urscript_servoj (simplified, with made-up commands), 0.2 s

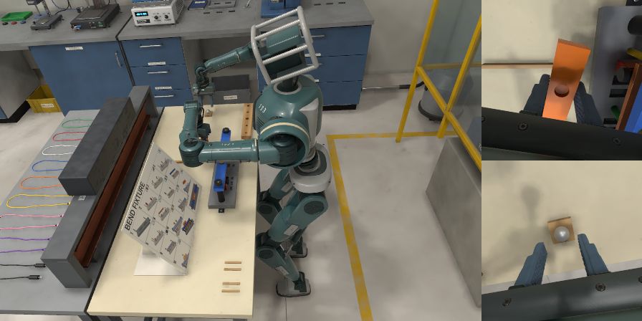R joints 93 72 -103 90 -89 80 -72, 450 -444 65, -1 0 -100, 100 1 -1, 45. L joints 89 5 -92 88 -92 87 -20, 420 -58 96, 1 0 -100, -97 22 -1, 34. Torso joints 400. Base. Camera 61 1131 1099, 11 -73 -67, -99 -7 -9
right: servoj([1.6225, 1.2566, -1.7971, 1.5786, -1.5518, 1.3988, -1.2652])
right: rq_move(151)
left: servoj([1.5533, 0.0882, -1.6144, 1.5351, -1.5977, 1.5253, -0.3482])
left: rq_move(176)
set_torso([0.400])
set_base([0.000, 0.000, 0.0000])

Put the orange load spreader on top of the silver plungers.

right: servoj([1.6224, 1.2576, -1.7973, 1.5804, -1.5530, 1.3982, -1.2643])
left: servoj([1.6134, 0.2039, -1.5625, 1.7235, -1.5331, 1.5858, -0.1930])
left: rq_move(255)
set_base([0.000, 0.000, -0.0001])
